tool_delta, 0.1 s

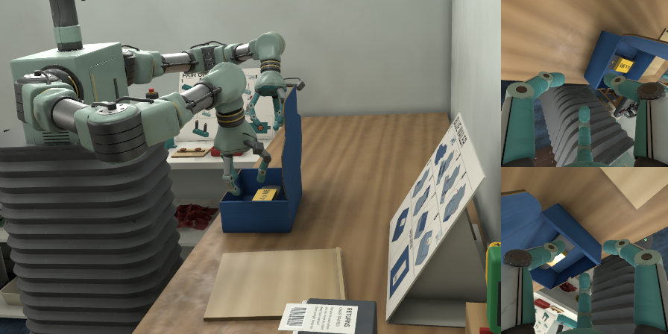R -56 436 1272, 7 97 22, -99 8 -6, 60, tips 0 -39 147, 33 19 146, -33 19 147. L 24 406 1683, -7 86 -50, 65 -34 -68, 62, tips 0 39 147, 34 -19 147, -33 -19 147. Base. Camera 583, -3 30 95, 100 9 0

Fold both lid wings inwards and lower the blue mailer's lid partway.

R555507477503490488502t500500500i501501500m499501500 L510538502499499500501t500500500i500500500m500500500 B500500500
